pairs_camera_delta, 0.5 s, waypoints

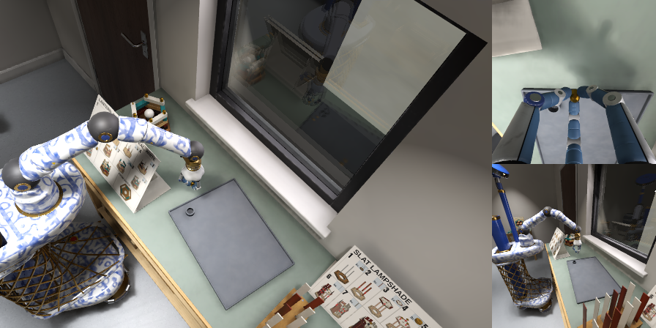R -230 84 1512, -16 53 84, 98 1 18, 12, tips 0 -13 146, 13 7 146, -13 7 146. Base. Camera 1423, 15 -53 -83

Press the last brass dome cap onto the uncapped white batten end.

position x=+49 y=+87 z=+9 rotation rx=-0.4 ry=+0.6 rz=-0.4 grip=-12 thumb thumb_x=+0 thumb_y=+2 thumb_z=-2 index index_x=-4 index_y=-2 index_z=-2 middle middle_x=+4 middle_y=-1 middle_z=-2 | base forward=+0 left=+0 turn_left=+0.0
